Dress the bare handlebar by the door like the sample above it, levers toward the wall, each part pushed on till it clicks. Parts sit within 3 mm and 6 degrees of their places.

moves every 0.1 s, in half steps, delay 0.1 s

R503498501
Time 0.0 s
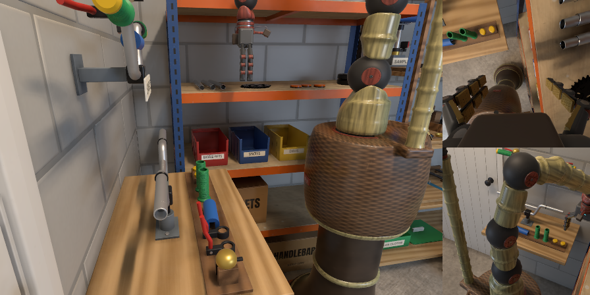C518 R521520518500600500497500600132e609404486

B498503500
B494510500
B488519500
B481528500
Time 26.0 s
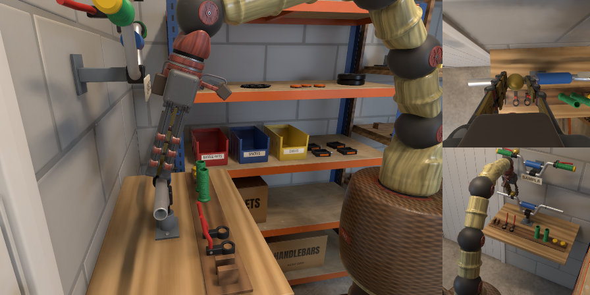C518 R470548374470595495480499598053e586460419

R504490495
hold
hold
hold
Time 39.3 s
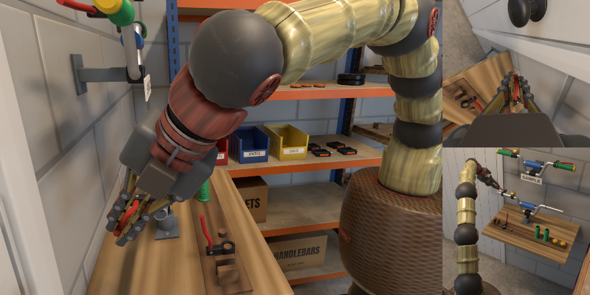C518 R465556335449581529415448497009e579485385

R489504569504500484500
R491498561
R500494551503500501500
R506494543505502501500
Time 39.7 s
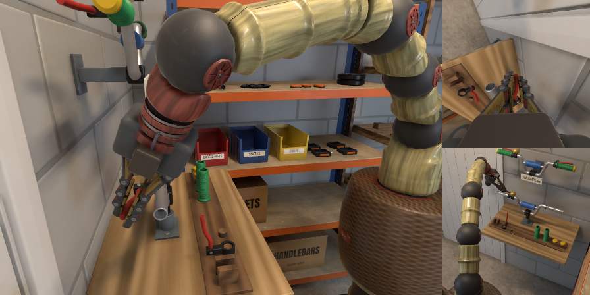C518 R462557346455584530411454496009e576484389

R510494536507504500500
R512496544512504500500
R514496543
R515496542
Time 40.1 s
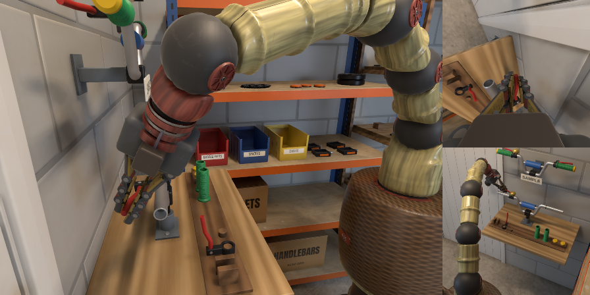C518 R462557347454583530412453496009e578479392

hold
R515496542510506497500
hold
hold
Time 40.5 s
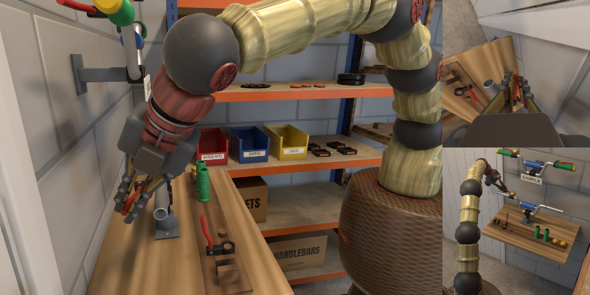C518 R462557347453583530412452496009e580477394

R510496524507504496515
R506498506504502495500
R502498499504500495500
hold
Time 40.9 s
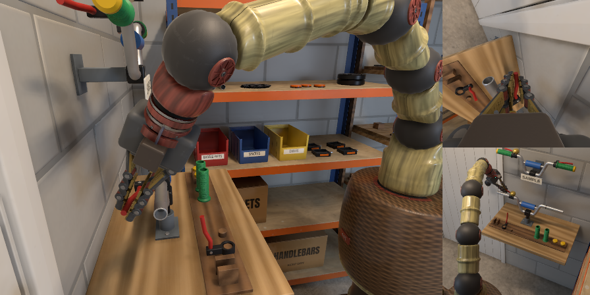C518 R462556349455584529412453497012e579478394

R500502493
hold
hold
hold
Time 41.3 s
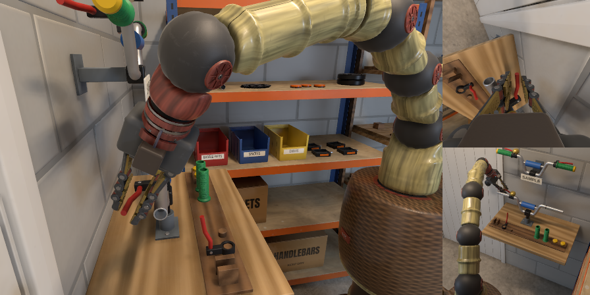C518 R462557348455584531411454496024e577482391

hold
R503494505498500501500
R502496503
hold
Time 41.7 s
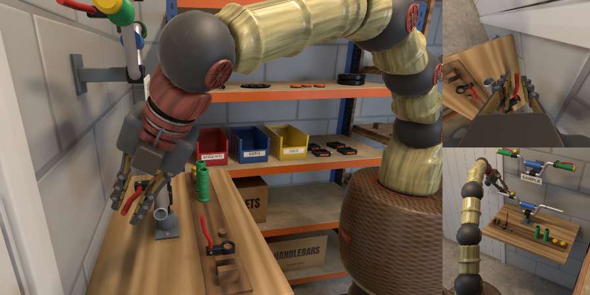C518 R462557348455584531411454496024e577482391

R504494502500500500514
R511482498
R520464495499506503500
R540432509496530514500
R557412529496556528500
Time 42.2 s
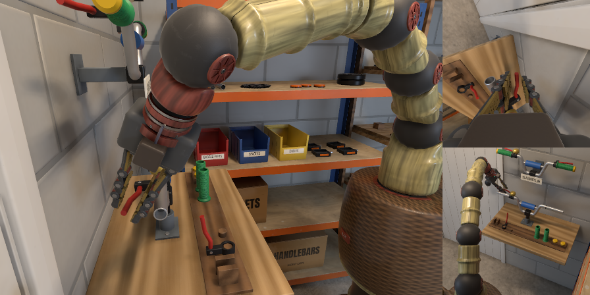C518 R464554347455584531411454497029e578481391

R564424553496578541500
R564458569497586550500
R557496578498586557500
R556516581501580562500
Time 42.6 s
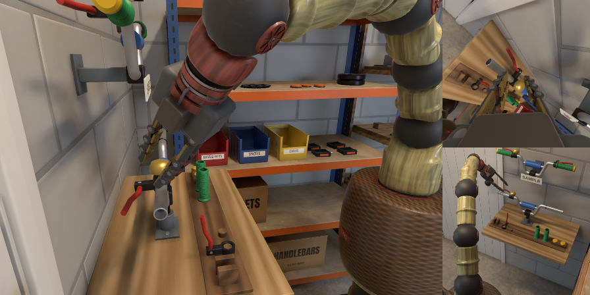C518 R475541356454573550434434536038e585475391

R555534582503572568500
R555544582503562572500
R551556584502552575500
R549562587499544577500
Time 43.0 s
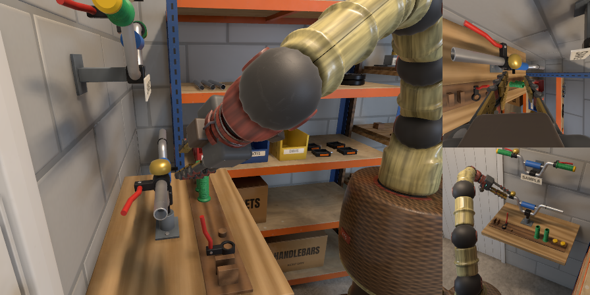C518 R486547371456552573493417555038e589475390

R544570590494534577500
R540572592492524577500
R539574598484518576500
R534574601479512575500
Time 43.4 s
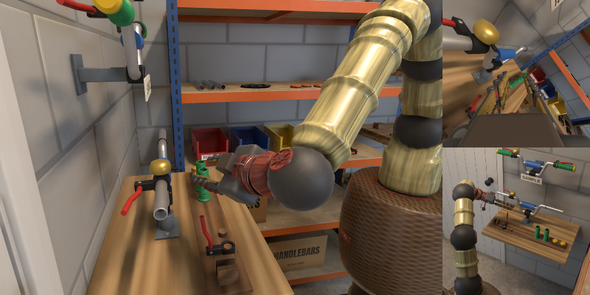C518 R495563391452527583554434553038e590480392

R528574607470508571500
R523572610463504568500
R511562610462504557500
R498552599465502544500
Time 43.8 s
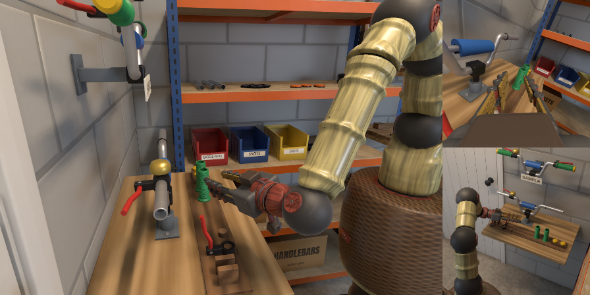C518 R499576409446520582577473558038e590482397

R485532574477502525500
R482516545
R488502519
R497498506500500500500
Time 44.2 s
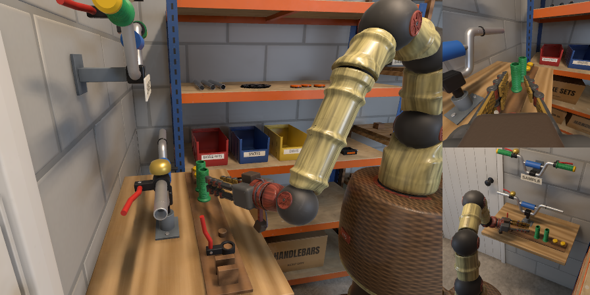C518 R497584425442521579581499559038e587483404

hold
hold
hold
hold
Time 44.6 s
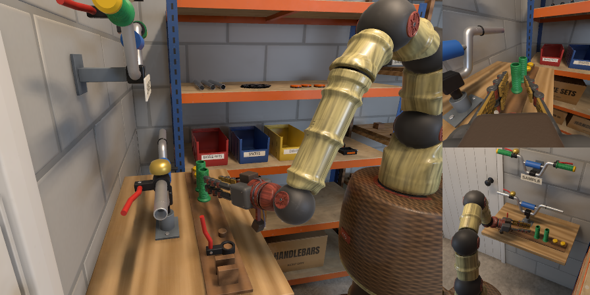C518 R497584426442521579581499559038e587483405

hold
R501496502
hold
hold
R501498502
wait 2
R489500520500500500510
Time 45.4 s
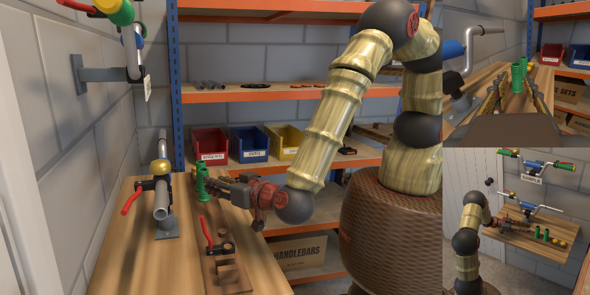C518 R496585426442521579581499559038e587484405

R475504540
R464510553
R462510554
R471508545
